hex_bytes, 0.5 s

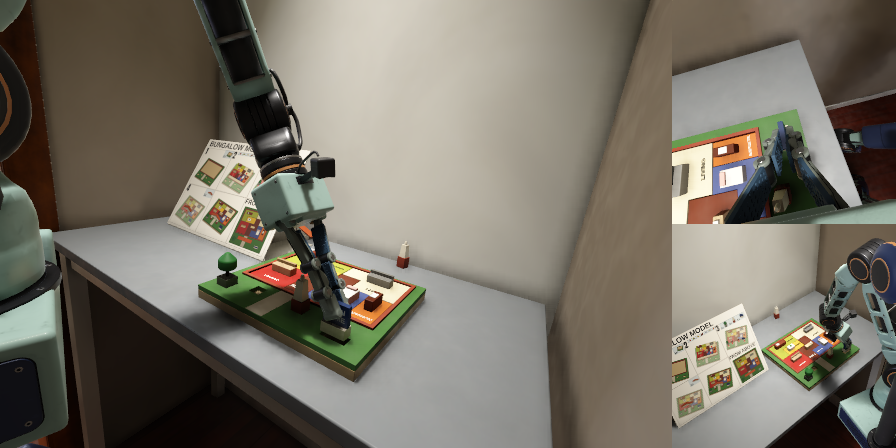R 17 208 385, 45 85 -29, -54 -1 -84, 7. Base. Camera 283, 2 24 97, 100 -10 0

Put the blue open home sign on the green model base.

7C18018698037E9824FFA800800800
